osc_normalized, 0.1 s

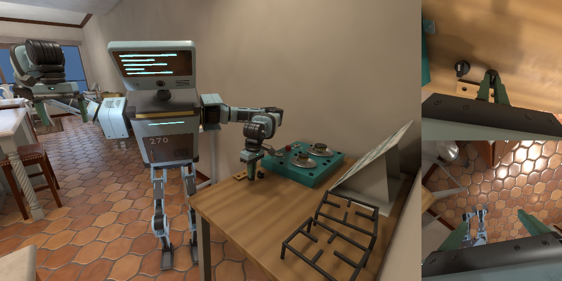R 375 -324 1196, 0 0 -100, 0 -100 0, 110. L 388 359 895, 0 0 -100, 45 -89 0, 11. Base. Camera 1085 36 1343, -92 18 -35, 20 98 -2

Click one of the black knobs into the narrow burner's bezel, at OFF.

[0.000, 0.000, 0.000, 0.000, 0.000, 0.000, -1.00, -0.050, 0.068, 0.091, 0.000, 0.000, 0.000, 1.00, 0.000, 0.000, 0.000]
